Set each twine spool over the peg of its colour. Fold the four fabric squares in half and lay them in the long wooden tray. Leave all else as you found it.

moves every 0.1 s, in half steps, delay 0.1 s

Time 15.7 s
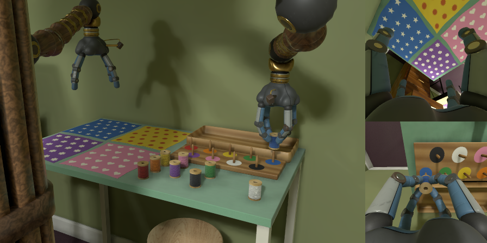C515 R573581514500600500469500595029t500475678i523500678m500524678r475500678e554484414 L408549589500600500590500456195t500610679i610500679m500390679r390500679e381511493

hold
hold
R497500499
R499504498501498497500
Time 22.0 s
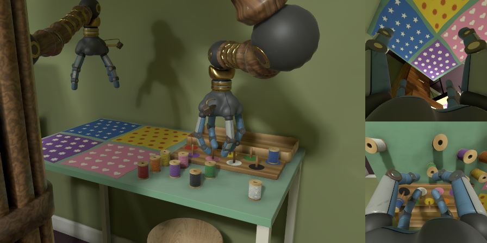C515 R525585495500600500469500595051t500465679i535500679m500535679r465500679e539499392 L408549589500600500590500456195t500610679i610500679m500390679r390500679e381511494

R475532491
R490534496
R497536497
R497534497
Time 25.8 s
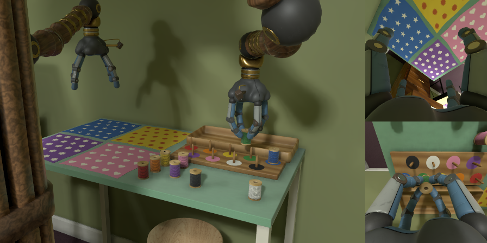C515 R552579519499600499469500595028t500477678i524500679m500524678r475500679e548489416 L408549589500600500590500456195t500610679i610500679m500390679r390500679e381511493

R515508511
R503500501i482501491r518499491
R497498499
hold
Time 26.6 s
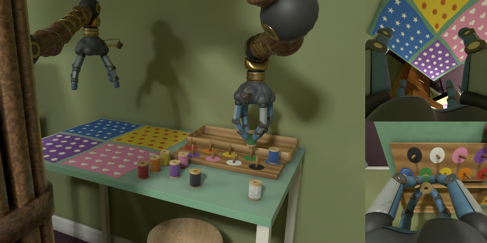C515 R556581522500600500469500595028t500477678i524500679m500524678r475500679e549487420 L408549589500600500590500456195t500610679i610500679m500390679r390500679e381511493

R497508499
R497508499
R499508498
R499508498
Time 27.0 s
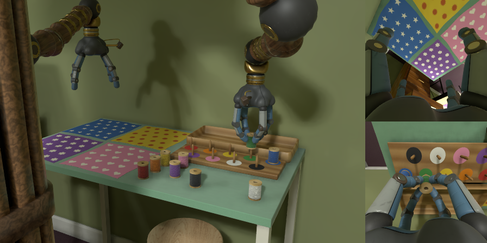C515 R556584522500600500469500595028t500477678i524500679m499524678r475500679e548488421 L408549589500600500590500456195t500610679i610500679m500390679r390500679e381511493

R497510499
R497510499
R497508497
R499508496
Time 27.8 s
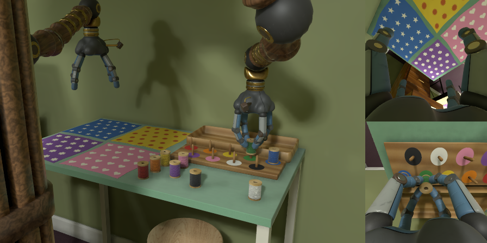C515 R556589522500600500469500595028t500477678i524500679m499524678r475500679e546489422 L408549589500600500590500456195t500610679i610500679m500390679r390500679e381511493

R497508499
R497510499
R497510499
R499508498
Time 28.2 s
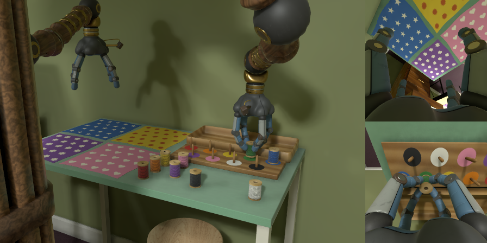C515 R556592522500600500469500595028t500477678i524500679m499524678r475500679e545490423 L408549589500600500590500456195t500610679i610500679m500390679r390500679e381511493

R499508498
R499506498
R497502499
hold
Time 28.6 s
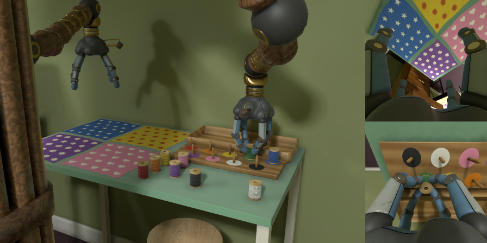C515 R556594522500600500469500595028t500477678i524500679m499524678r475500679e545490423 L408549589500600500590500456195t500610679i610500679m500390679r390500679e381511493

hold
Rt500508496i488500494m500489495r512499495
Rt500502499i497500499m500497499r503500499
Rt500499500i501500500m500501500r499500500
Rt500499500i501500500m500501500r499500500
Rt500498500i502500500m500502500r498500500
Rt500498500i502500500m500502500r498500500
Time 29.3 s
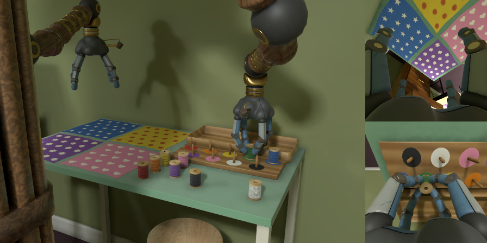C515 R556594522500600500469500595031t500475679i525500679m499526679r473500679e545490423 L408549589500600500590500456195t500610679i610500679m500390679r390500679e381511493

Rt500493500i508500500m500507500r493500500
hold
R499498496t500495500i505500500m501505500r496500500
hold
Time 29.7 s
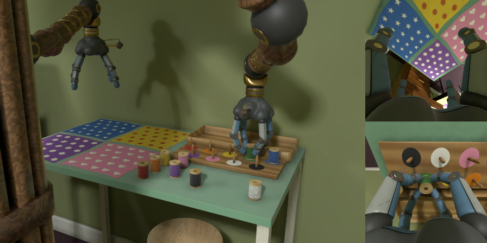C515 R556594522500600500469500595043t500469679i532500679m499532679r467500679e545490423 L408549589500600500590500456195t500610679i610500679m500390679r390500679e381511493

hold
hold
R497480499
R497462499
R495460498e514486499
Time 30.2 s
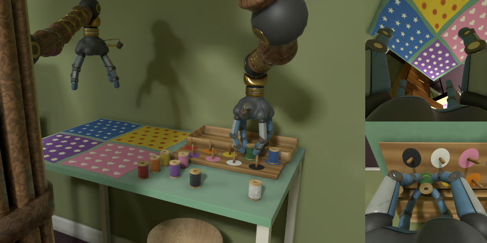C515 R556592522500600500469500595045t500468679i532500679m500533679r467500679e545490423 L408549589500600500590500456195t500610679i610500679m500390679r390500679e381511493

R490466497t500499500i501500500m500501500r499500500
R482472498
R466480496t500498500i502500500m500502500r498500500
R448484495
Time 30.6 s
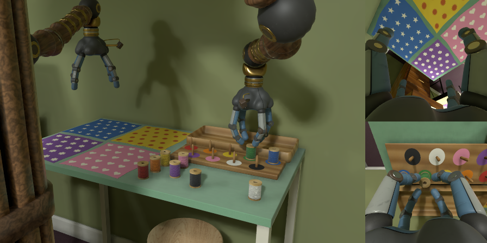C515 R554585522500600500469500595047t500467679i533500679m500533679r467500679e547489420 L408549589500600500590500456195t500610679i610500679m500390679r390500679e381511493

R435486494t500498500i502500500m500502500r498500500
R433490494
R432494492
R435496494e486510503
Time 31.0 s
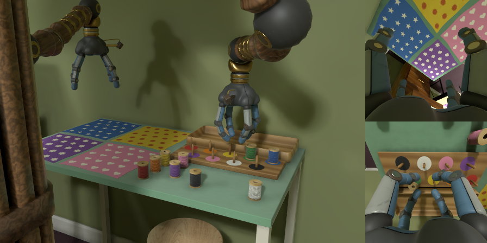C515 R540582521500600500469500595051t500465679i535500679m500535679r464500679e543493417 L408549589500600500590500456195t500610679i610500679m500390679r390500679e381511493

R435498494e488510507
R433500494500500500500
R433500494
R435500494
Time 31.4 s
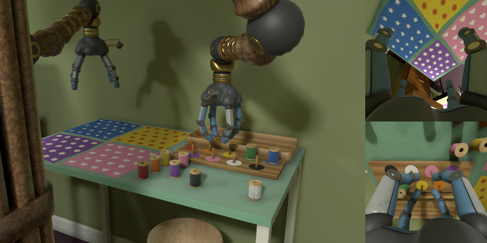C515 R527582520500600500469500595051t500465679i535500679m500536679r464500679e541495417 L408549589500600500590500456195t500610679i610500679m500390679r390500679e381511493

R435500494
R435500494
R435500494
R435502494e481508512
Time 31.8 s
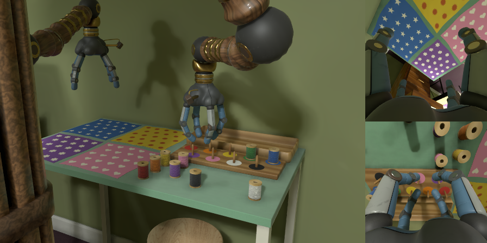C515 R513582519500600500469500595051t500465679i535500679m500536679r464500679e536499417 L408549589500600500590500456195t500610679i610500679m500390679r390500679e381511494

R438502495
R439502494
R439504494
R439510494
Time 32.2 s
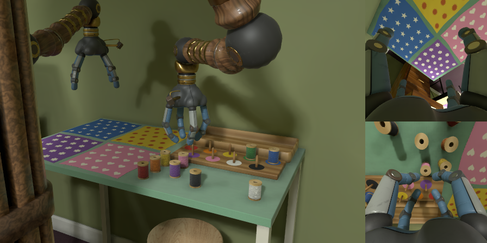C515 R499583518500600500469500595051t500465679i535500679m500536679r464500679e531501419 L408549589500600500590500456195t500610679i610500679m500390679r390500679e381511493

R439518492
R448524493
R459526495
R475528497
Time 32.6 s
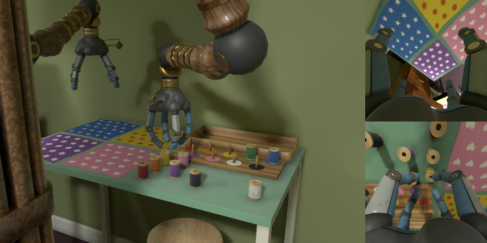C515 R486587517500600500469500595051t500465679i535500679m500536679r464500679e525505420 L408549589500600500590500456195t500610679i610500679m500390679r390500679e381511493

R490532497
R497536497e495502509
R499534498
R501520497
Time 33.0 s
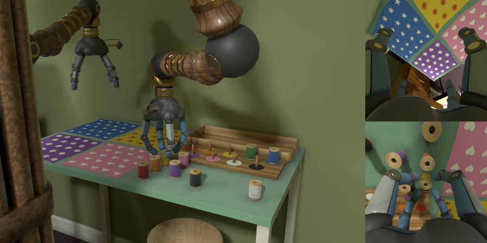C515 R483594517500600500469500595051t500465679i535500679m500536679r464500679e522506421 L408549589500600500590500456195t500610679i610500679m500390679r390500679e381511494

hold
hold
R499498498
hold
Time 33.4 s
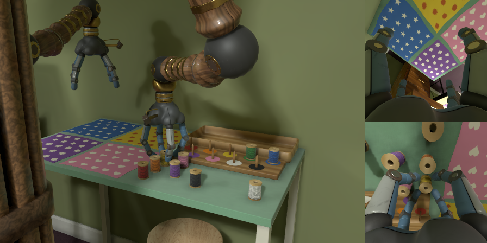C515 R483597516500600500469500595051t500465679i535500679m500536679r464500679e522506421 L408549589500600500590500456195t500610679i610500679m500390679r390500679e381511494

hold
hold
R501500497
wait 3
Rt500506500i493500500m500495500r506500500
Rt500511500i488500500m500489500r512500500
Rt500512500i487500500m500488500r513500500
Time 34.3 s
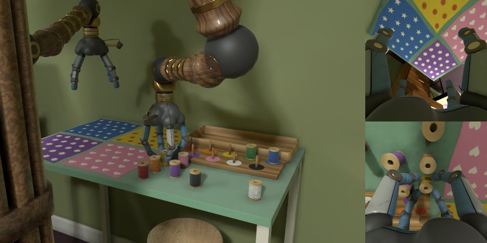C515 R483597516500600500469500595047t500467679i533500680m500534679r466500679e522506421 L408549589500600500590500456195t500610679i610500679m500390679r390500679e381511494

Rt500511500i493500499m500488500r512500499
Rt500505500i494500499m500494500r507500499
Rt500503498i493500497m500495497r506500497
Rt500507495i486500493m500488493r512499493
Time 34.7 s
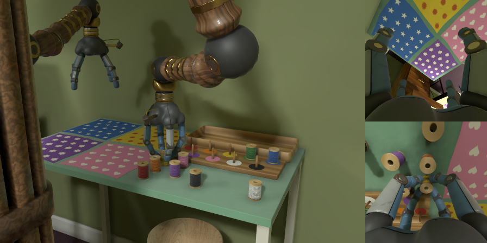C515 R483597516500600500469500595030t500476680i525500680m500526681r475501680e522506421 L408549589500600500590500456195t500610679i610500679m500390679r390500679e381511494

Rt500510493i482500490m500484490r516499490
Rt500511494i482501490m500484491r517499491
Rt500511494i482501490m500483491r518499491
hold
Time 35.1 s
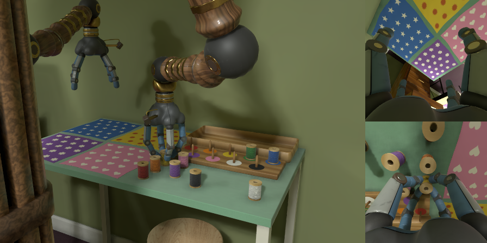C515 R483597516500600500469500595028t500476678i523499679m500525678r476500679e522506421 L408549589500600500590500456195t500610679i610500679m500390679r390500679e381511494

Rr518499491
Rt500512494
R499484498
R501462497
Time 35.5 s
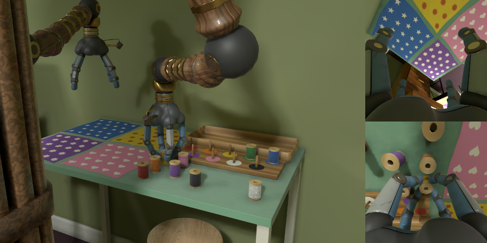C515 R483597516500600500469500595028t500476678i523499679m500524678r476500679e522506421 L408549589500600500590500456195t500610679i610500679m500390679r390500679e381511494

R503448497
R504446499
R509450501
R521458505
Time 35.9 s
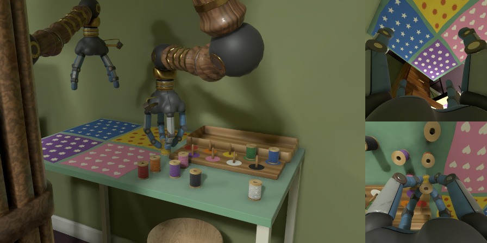C515 R484586517500600501469500595028t500476678i523499679m500524678r476500679e524505420 L408549589500600500590500456195t500610679i610500679m500390679r390500679e381511494

R540464508
R562468514
R578476517e539474510
R582484517e537472511
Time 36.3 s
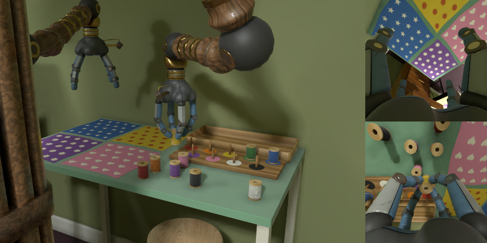C515 R497578520500600500469500595028t500476678i523499679m500524678r476500679e531501421 L408549589500600500590500456195t500610679i610500679m500390679r390500679e381511494

R580492518e530476510
R573496516e526478511
R573498516
R571500517
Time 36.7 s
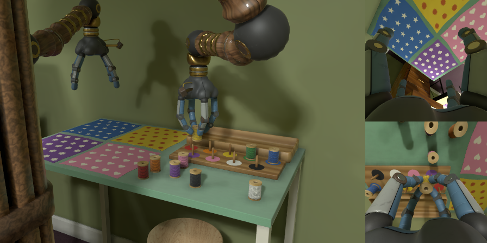C515 R512577524500600500469500595028t500476678i523499679m500524678r476500679e536497422 L408549589500600500590500456195t500610679i610500679m500390679r390500679e381511493

R571500517
R566500515
R563500514
R556504512i482502491m502483491r518498490
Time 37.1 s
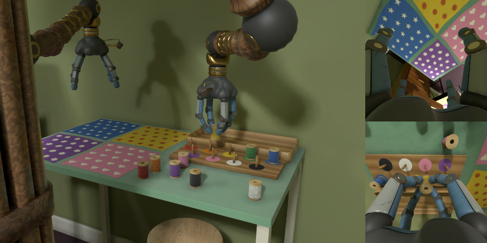C515 R529578528500600500469500595028t500476678i523499679m500524678r476500679e541492425 L408549589500600500590500456195t500610679i610500679m500390679r390500679e381511493

R549508511
R544512508
R530510505
R512504502
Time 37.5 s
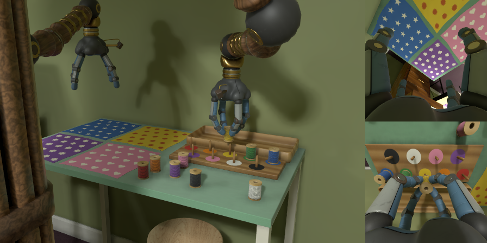C515 R539580530500600500469500595028t500476678i523499679m500524678r476500679e543490427 L408549589500600500590500456195t500610679i610500679m500390679r390500679e381511493

hold
hold
hold
hold
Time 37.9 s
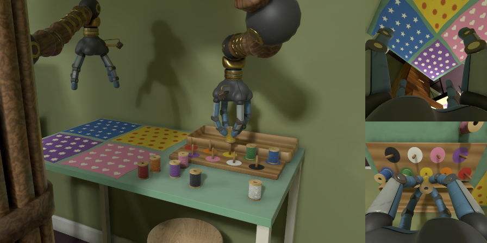C515 R539581530500600500469500595028t500476678i524499679m500524678r476500679e543490427 L408549589500600500590500456195t500610679i610500679m500390679r390500679e381511493

hold
R497498497
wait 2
Rr517497491
hold
R499500498
R500504500
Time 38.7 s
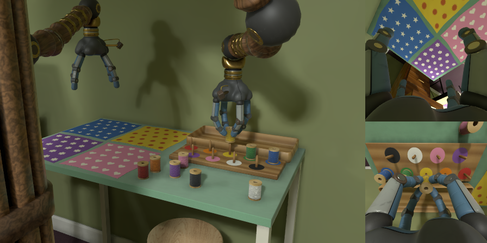C515 R539581530500600500469500595028t500476678i523499679m500524678r476500679e543490427 L408549589500600500590500456195t500610679i610500679m500390679r390500679e381511493

R498506501
R498508501e501492514
R499510498e501494513
R501510497
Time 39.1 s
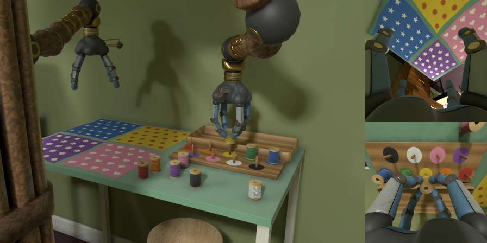C515 R539583531500600500469500595028t500476678i523499679m500524678r476500679e543490428 L408549589500600500590500456195t500610679i610500679m500390679r390500679e381511493

R499508498
R497508499
R497508499
R499508498
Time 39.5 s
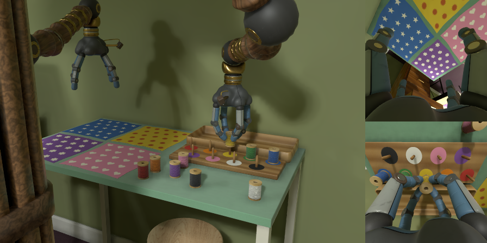C515 R539586531500600500469500595028t500476678i523499679m500524678r476500679e542490429 L408549589500600500590500456195t500610679i610500679m500390679r390500679e381511493

R499510498
R497510499
R497508499
R499508498
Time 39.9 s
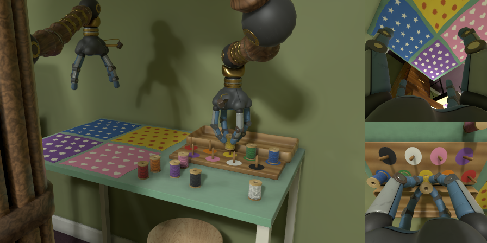C515 R539588531500600500469500595028t500476678i523499679m500524678r476500679e541491429 L408549589500600500590500456195t500610679i610500679m500390679r390500679e381511493

R499508496
R499508496
R499510498
R499510498
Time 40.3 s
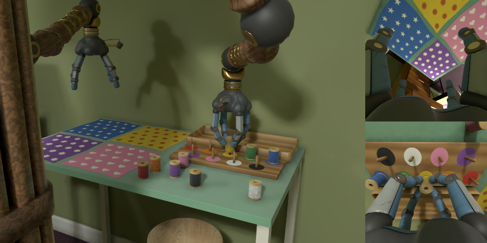C515 R539591531500600500469500595028t500476678i523499679m500524678r476500679e540491430 L408549589500600500590500456195t500610679i610500679m500390679r390500679e381511493

R499508498
R499508498
R499508498
R497508499
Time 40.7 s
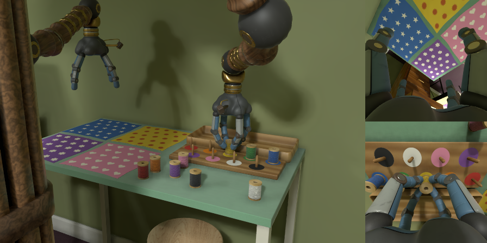C515 R539593531500600500469500595028t500476678i523499679m500524678r476500679e539492430 L408549589500600500590500456195t500610679i610500679m500390679r390500679e381511493

hold
hold
hold
Rt500508496i488502494m501489495r511498495
Rt500502499i497500499m500497499r503499499
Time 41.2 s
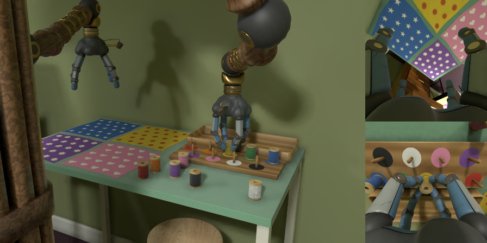C515 R539594531500600500469500595028t500476678i523499679m500524678r476500679e539492430 L408549589500600500590500456195t500610679i610500679m500390679r390500679e381511493

Rt500499500i501500500m500501500r499500500
Rt500498500i502500500m500501500r499500500
Rt500498500i502500500m500502500r499500500
Rt500498500i502500500m500502500r498500500
Rt500493500i508500500m500507500r493500500
Rt500494500m500506500
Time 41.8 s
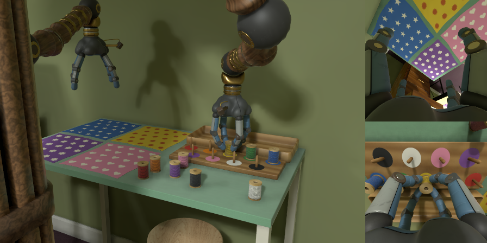C515 R539594531500600500469500595035t500473679i527499679m500528679r473500679e539492430 L408549589500600500590500456195t500610679i610500679m500390679r390500679e381511493

Ri505501500m500504500
hold
hold
hold
R499480498
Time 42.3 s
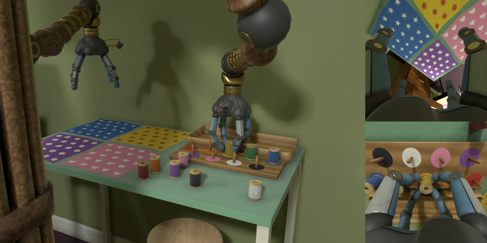C515 R539594531500600500469500595045t500468679i533500679m500532679r467500679e539492430 L408549589500600500590500456195t500610679i610500679m500390679r390500679e381511493

R499464496
R497460497
R494466496t500499500i501500500m500501500r499500500
R484474493e509492501
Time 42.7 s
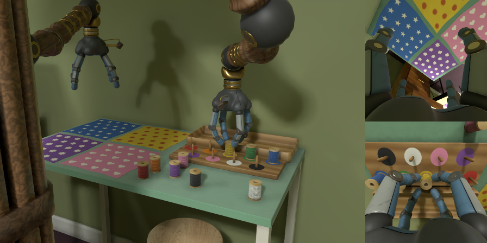C515 R539588530500600500469500595045t500468679i533500679m500532679r467500679e540492429 L408549589500600500590500456195t500610679i610500679m500390679r390500679e381511493

R471480488t500498500i502500500m500502500r498500500
R458482480
R445486475t500498500i502500500m500502500
R440490474m500502500
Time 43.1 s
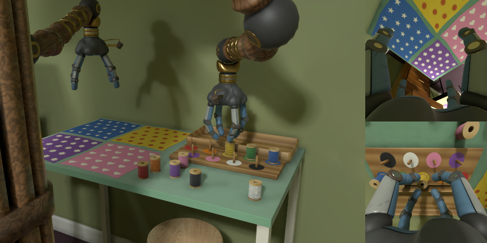C515 R533583528500600500469500595048t500466679i534500679m500534679r465500679e541492425 L408549589500600500590500456195t500610679i610500679m500390679r390500679e381511493

R440494474498500501500
R443496475
R443500475
R442500473e486514491
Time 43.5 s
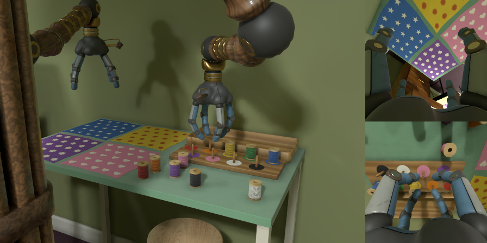C515 R521582523500600500469500595051t500465679i535500679m500536679r465500679e538497420 L408549589500600500590500456195t500610679i610500679m500390679r390500679e381511493

R442500473e488512492
R442500473
R440500474
R441500476
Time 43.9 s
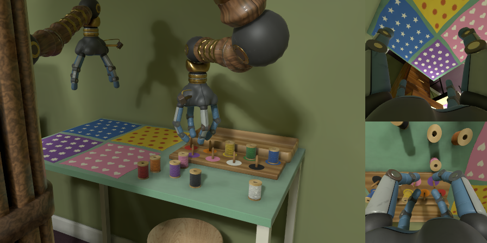C515 R508582517500600500469500595051t500465679i535500679m500536679r465500679e534500417 L408549589500600500590500456195t500610679i610500679m500390679r390500679e381511493

R443502475
R445502475
R445502476
R447502476
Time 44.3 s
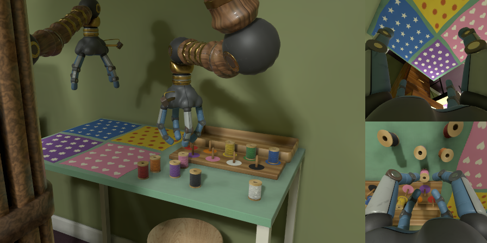C515 R495583512500600500469500595051t500465679i535500679m500536679r465500679e529504414 L408549589500600500590500456195t500610679i610500679m500390679r390500679e381511494

R447504476
R445512475
R447518476
R455524479
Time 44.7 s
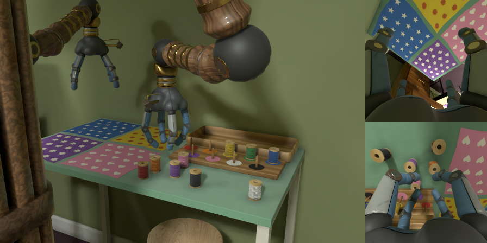C515 R484584507500600500469500595051t500465679i535500679m500536679r465500679e525507411 L408549589500600500590500456195t500610679i610500679m500390679r390500679e381511494

R466526485
R481530490
R491532495
R499534496
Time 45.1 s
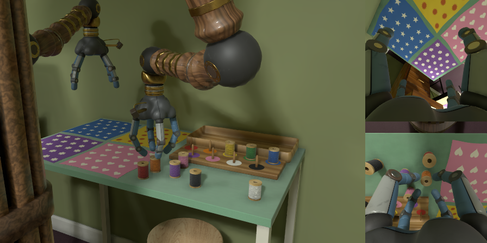C515 R476591504500600500469500595051t500465679i535500679m500536679r465500679e520509410 L408549589500600500590500456195t500610679i610500679m500390679r390500679e381511494

R499532498
R499520498
hold
hold
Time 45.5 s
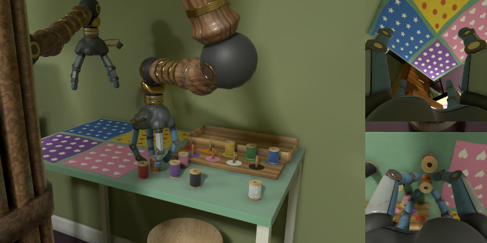C515 R476597504500600500469500595051t500465679i535500679m500536679r465500679e519510411 L408549589500600500590500456195t500610679i610500679m500390679r390500679e381511494

hold
hold
R501500497
hold
R501498497
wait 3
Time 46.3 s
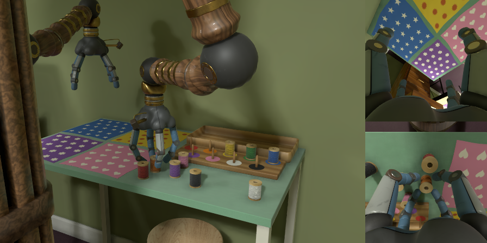C515 R476597504500600500469500595051t500465679i535500679m500536679r465500679e519510410 L408549589500600500590500456195t500610679i610500679m500390679r390500679e381511494

Rt500505500i493500499m500494499r507500499
Rt500511500i487500499m500488499r512500499
Rt500512500i487500500m500488500r513500500
Rt500511500i489500500m500489500r510500500
Rt500502499i496500498m500497499r504500498
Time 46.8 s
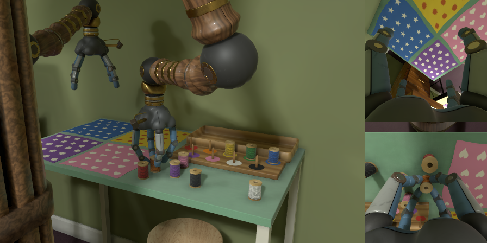C515 R476597504500600500469500595031t500475679i525500680m500526679r474500680e519510410 L408549589500600500590500456195t500610679i610500679m500390679r390500679e381511494

Rt500505496i490500493m500492494r510500493
Rt500509493i484500489m500485490r517500489
Ri483500490
Ri484500492r516500492
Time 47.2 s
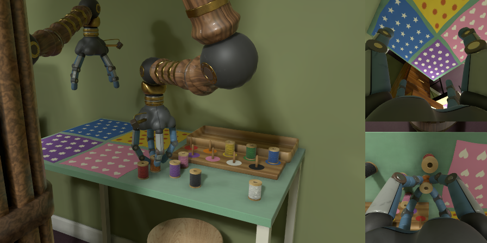C515 R476597504500600500469500595028t500476678i524500678m500524677r476500678e519510410 L408549589500600500590500456195t500610679i610500679m500390679r390500679e381511494

Rm500487493
Rr515501492
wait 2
R501478497
R501456497
